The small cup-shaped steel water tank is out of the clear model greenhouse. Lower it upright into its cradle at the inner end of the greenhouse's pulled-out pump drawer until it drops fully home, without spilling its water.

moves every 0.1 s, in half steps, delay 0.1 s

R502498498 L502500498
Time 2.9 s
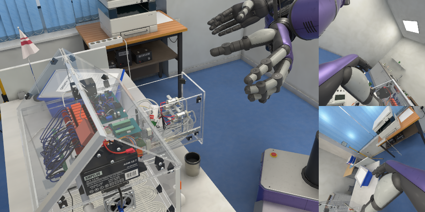C535 R581649647428514432442541570168t526481716i537682718m507683719r478684713l451681680e684719736 L553609454408521468467500594168t526518716i537318718m507317719r478316713l451319680e663555416

R502498498 Li499500500m500503500
Li496500500m500534497r500518502l500504502
L505496497i493500499m501576474r501572489l503539511
Li492500499m503591433r503601448l510593492
Li494499499m503562427r504582408l513603443
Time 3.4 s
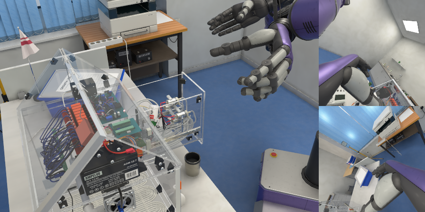C535 R581649647428514432442541570168t526481716i537682718m507683719r478684713l451681680e685719736 L553609454408521468467500595134t526519716i529318718m508400685r478396694l455373690e663555416

Lm503524452r504535428l508561421
Li499500500m501506483l502514442
Lm500501489l500499479
Lm500500492r500500496l501500496
Lr500500496l501499497
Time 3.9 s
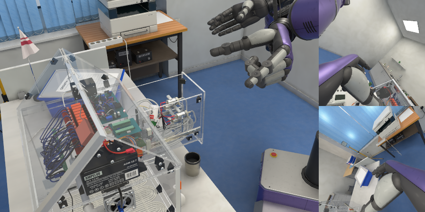C535 R581649647428514432442541570168t526481716i537682718m507683719r478684713l451681680e685719736 L553609454408521468467500594122t526519716i527317717m511424631r482431622l463434609e663555416

Lr500500496l501499497
Lt497501499i506499500m499501494r500501494l501500495
Lt495493501r500500494l500500495
Lt494472505i506501500m499501494r500500494l500500495
Lt494476504i505504501m500501494r500500494l500500495
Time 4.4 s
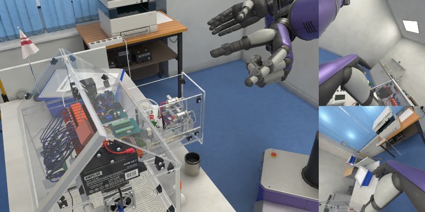C535 R581649647428514432442541570168t526481716i537682718m507683719r478684713l451681680e685719736 L553609454408521468467500594111t521508718i533317717m510425624r483431613l463433601e663555416

Lt496477503i504506502m500501494r500500495l501500496
Lt500477502i502507502m500501495r500501495l501501496
Lt502478502m500502496r500501496l501501497
Lt503479501m500502496r500501496
Lt503479500m500502496r500501496
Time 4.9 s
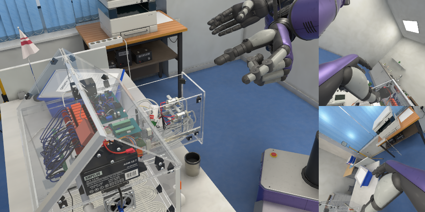C535 R581649647428514432442541570168t526481716i537682718m507683719r478684713l451681680e685719736 L553609454408521468467500594070t519472722i537326720m510427616r483433606l463434596e663555416

Lt503479499m500502496
Lt503482499
Lt502488499
Lt501493499
Lt501496499
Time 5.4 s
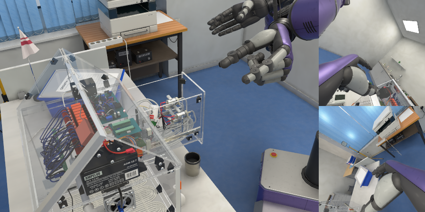C535 R581649647428514432442541570168t526481716i537682718m507683719r478684713l451681680e685719736 L553609454408521468467500594040t524444721i537326720m510429612r483434603l463434595e663555416

hold
L505496497t501497499
L507496497t501497499
L507496497t501496499
Lt501496499
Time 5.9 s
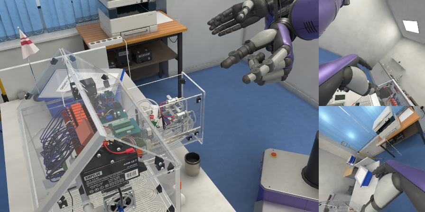C535 R581649647428514432442541570168t526481716i537682718m507683719r478684713l451681680e685719736 L553609454408521468467500594035t525439719i537326720m510429612r483434603l463434595e663555416

hold
Lt501497499
L503498495502500498500e479488520
L504498493506502493500t500498499e497486514
L503498488509506486500t500497499e519486508
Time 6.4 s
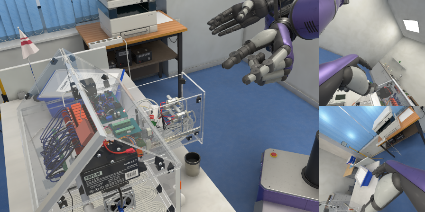C535 R581649647428514432442541570168t526481716i537682718m507683719r478684713l451681680e685719736 L553609453408523469468499595031t526434718i537326720m510429612r483434603l463434595e666554416

L502500484513508478500e532496493
L500504484518510473500t501498499e539498492
L494508489521510472500e537492500
L491506494523510472500e515498499
L490508498525506471500e487510495
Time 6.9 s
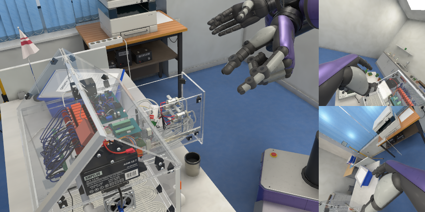C535 R581649647428514432442541570168t526481716i537682718m507683719r478684713l451681680e685719736 L551613452414548483475489596028t527431717i537326720m510429612r483434603l463434595e682557409

L488512497525502471500
L487520501525500471500
L487520505524498475500
L490522510526496475500
L493524511526494477500
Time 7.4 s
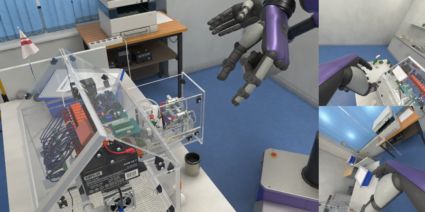C535 R581649647428514432442541570168t526481716i537682718m507683719r478684713l451681680e684719736 L549619454429570496470475592028t527431717i537326720m510429612r483434603l463434595e679561407

L495526515526492477500
L496528520524490477500
L497530524524488477500
L498530528524486477500
L499530531524486477500
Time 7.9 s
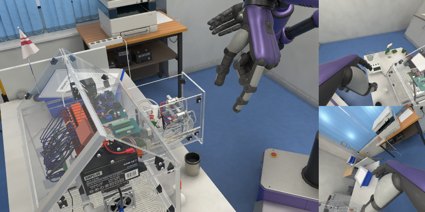C535 R581649647428514432442541570168t526481716i537682718m507683719r478684713l451681680e684719736 L548628460447585507452463580028t527431717i537326720m510429612r483434603l463434595e668560410

L501532533524484477500
L500532535523482479500
L498534534523482479500
L498534536521480480500
L498534536521478480500
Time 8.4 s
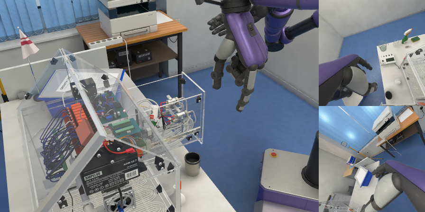C535 R581649647428515432442541570168t526481716i537682718m507683719r478684713l451681680e684719736 L549638472467593518428463558028t527431717i537326720m510429612r483434603l463434595e651558419

L500534537521478480500
L499534533521478480500
L498536528520476482500
L496538526518474482500
L495538523516472483500
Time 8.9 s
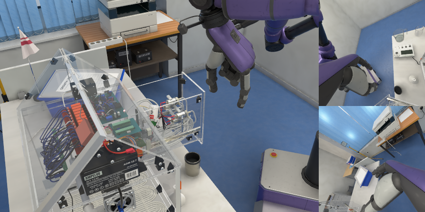C535 R581649647428515432442541570168t526481716i537682718m507683719r478684713l451681680e684719736 L548647482481594527410472533028t527431717i537326720m510429612r483434603l463434595e638561424

L494538519516470483500
L495540513516470485500
L494542507515470487500
L493544503515468487500
L492544498513468487500
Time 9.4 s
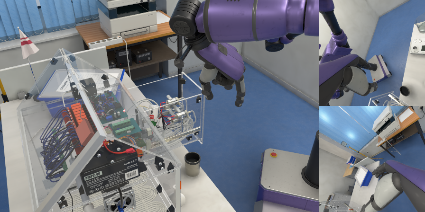C535 R581649647428515432442541570168t526481716i537682718m507683719r478684713l451681680e684719736 L546658487487593534401486502028t527431717i537326720m510429612r483434603l463434595e630568424

L492546492513466489500
L491550486511466488500
L492552482510466490500
L493556478510464492500
L493558476510464494500
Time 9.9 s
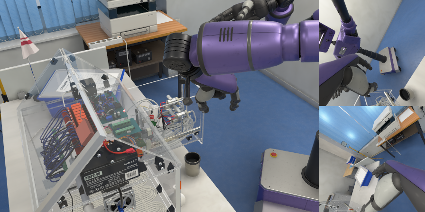C535 R581649647428514432442541570168t526481716i537682718m507683719r478684713l451681680e684719736 L542672484487591538405499469028t527431717i537326720m510429612r483434603l463434595e628578417

L494560472510464494500
L493562474511462496500
L495566474511462498500
L497570475509464498500
L497570477508464500500
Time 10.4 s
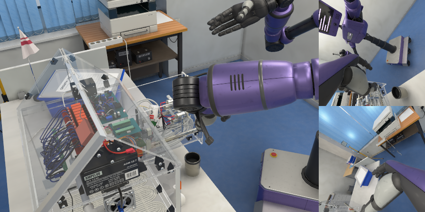C535 R581649647429514431441541570168t526481716i537682718m507683719r478684713l451681680e685719736 L538689479478589541421509439028t527431717i537326720m510429612r483434603l463434595e634593404

L496572483510462502500
L498572489509462504500e521542472
L499572494509464506500e516528481
L500568502506464510500e516518485
L501570504504464509500e517514487
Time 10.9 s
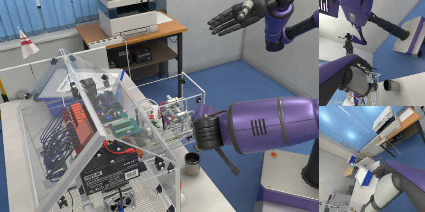C535 R581649647428514432442541570168t526481716i537682718m507683719r478684713l451681680e685719736 L533709477462584538447513416028t527431717i537326720m510429612r483434603l463434595e646602395

L505564505502466511500
L509556506502470511500
L508540508500476510500
L511528505498484508500
L512514503497492503500
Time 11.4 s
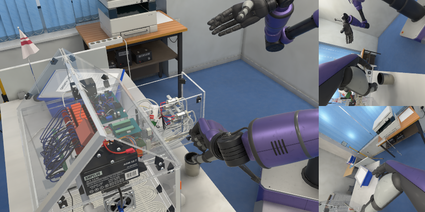C535 R581649647428514432442541570168t526481716i537682718m507683719r478684713l451681680e685719736 L532723478446580526471511405028t527431717i537326720m510429612r483434603l463434595e653601392

L510504502
L508498502500502500500
hold
hold
L504498499
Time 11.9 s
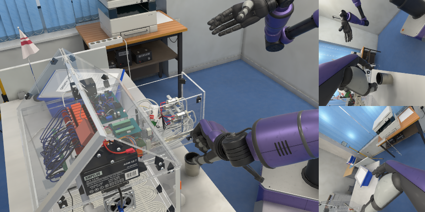C535 R581649647428514432442541570168t526481716i537682718m507683719r478684713l451681680e685719736 L532723478446580525472511405028t527431717i537326720m510429612r483434603l463434595e654601391

L504500499
L500508502
L494520507
L487534511
L484542515
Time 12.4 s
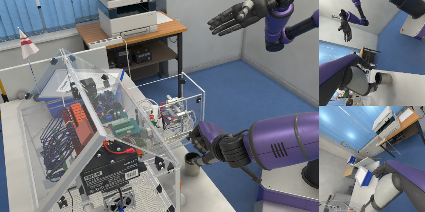C535 R581649647428514432442541570168t526481716i537682718m507683719r478684713l451681680e684719736 L530728479446581525472511405028t527431717i537326720m510429612r483434603l463434595e651606391

L487544511
L490538508
L495526505
L499518504502500502500
L502506500
